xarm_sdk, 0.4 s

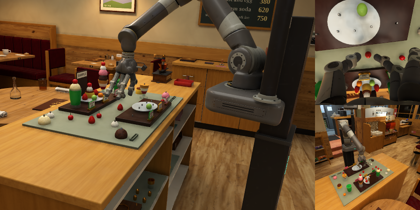R 604 64 107, 0 0 -100, -7 100 0, 36, tips 0 -31 176, 30 117 164, 0 29 178, -30 121 160. Base. Camera -181 1108 444, 48 -83 -29, -85 -52 7
arm.set_servo_cartesian([603.7, 63.6, 107.0, -179.9, -0.1, -176.2])
arm.set_gripper_position(202)
arm.move_thumb(0.0, -30.9, 175.7)
arm.move_index(30.3, 117.0, 163.6)
arm.move_middle(0.0, 28.6, 177.8)
arm.move_ring(-30.3, 121.3, 160.0)
base.move(0.0, 0.0, 0.0)

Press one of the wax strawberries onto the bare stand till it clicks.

arm.set_servo_cartesian([637.7, 72.0, 79.9, -179.8, 0.3, -176.2])
arm.set_gripper_position(209)
arm.move_thumb(0.0, -31.4, 175.7)
arm.move_index(30.3, 124.2, 157.3)
arm.move_middle(0.0, 29.2, 177.9)
arm.move_ring(-30.3, 123.6, 157.6)
base.move(0.1, 0.0, 0.0)
